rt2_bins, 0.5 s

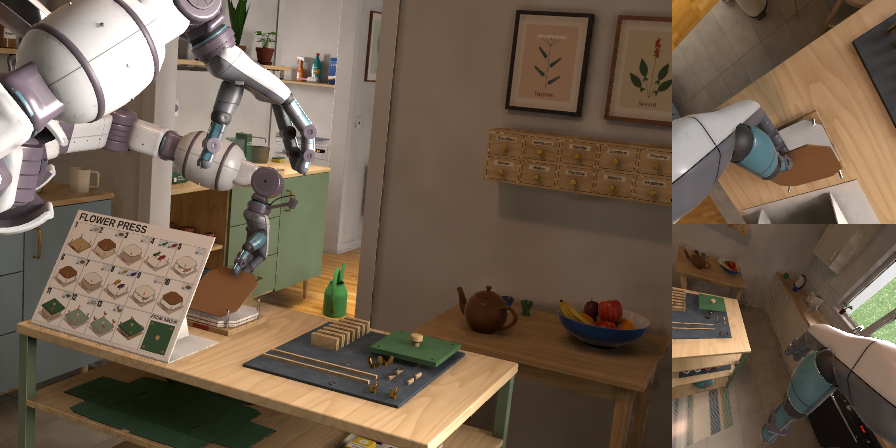R 393 -514 532, 1 -1 -100, 100 0 1, 119, tips 21 -14 152, 30 130 154, 6 130 155. L 599 385 125, -62 -52 -59, -32 -52 79, 0, tips 22 -50 153, 25 -68 154, 9 -55 79. Base. Camera 69 -1783 687, 34 92 -18, 94 -33 8

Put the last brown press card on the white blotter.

0 128 128 128 128 128 128 0 128 128 128 128 128 128 128 128 128 126 126 122 127 127 127 255 128 128 128 128 128 128 128 128 128 128 128 128
